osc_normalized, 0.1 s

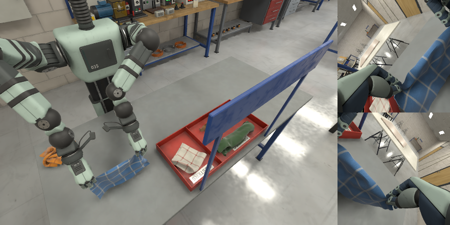R 545 -246 140, -3 0 -100, 100 0 -3, 0, tips 12 34 106, 18 42 106, 4 42 106, -11 38 102. L 540 -54 139, -2 -1 -100, -100 -1 2, 0, tips 13 -32 105, 19 -42 106, 2 -40 105, -10 -38 102. Base. Camera 922 -155 770, -58 39 -72, 57 82 -1

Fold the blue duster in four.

[0.024, -0.002, 0.033, 0.000, 0.000, 0.000, 1.00, 0.000, 0.000, 0.000, 0.000, 0.000, 0.000, 0.000, 0.000, 0.000, 0.000, 0.000, 0.000, 0.023, -0.005, 0.029, 0.000, -0.007, 0.000, 1.00, 0.000, 0.000, 0.000, 0.000, 0.000, 0.000, 0.000, 0.000, 0.000, 0.000, 0.000, 0.000, 0.000, 0.000, 0.000]
